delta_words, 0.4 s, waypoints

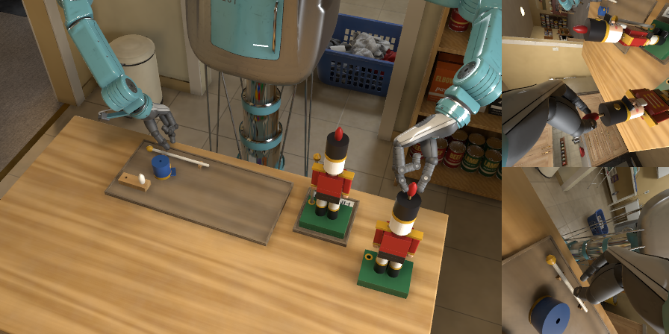R -226 1018 1036, 33 89 -32, 36 19 91, 7, tips 15 31 124, 15 63 126, 7 43 74. L 298 767 661, -5 73 -69, 100 0 -7, 4, tips 15 -32 124, 16 -59 125, 7 -44 64. Base. Camera 1972, 0 73 68, 100 1 0

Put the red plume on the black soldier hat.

R right 0 open 1t500500500i501500500m500500500 L down 4 tipaway 0 close 4t501494499i501505499m500500500
